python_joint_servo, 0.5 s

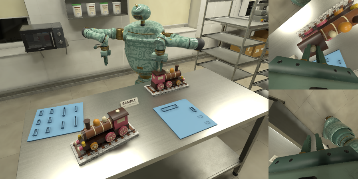R joints 113 48 -95 120 -116 108 107, 435 -193 149, 0 0 -100, -94 -34 0, 16. L joints 112 62 -89 119 141 -120 -76, 435 278 180, 0 0 -100, -9 100 0, 19. Torso joints 256. Base. Camera 1567 627 719, -77 -38 -52, -43 90 -1
right.servo_j([1.972, 0.845, -1.664, 2.099, -2.033, 1.891, 1.863])
right.gripper.move(0.016)
left.servo_j([1.960, 1.083, -1.546, 2.080, 2.464, -2.099, -1.326])
left.gripper.move(0.019)
torso.move(0.256)
base.move(0.000, 0.000, 0.000)

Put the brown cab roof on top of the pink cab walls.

left.servo_j([1.933, 1.090, -1.543, 2.092, 2.433, -2.080, -1.335])
left.gripper.move(0.016)
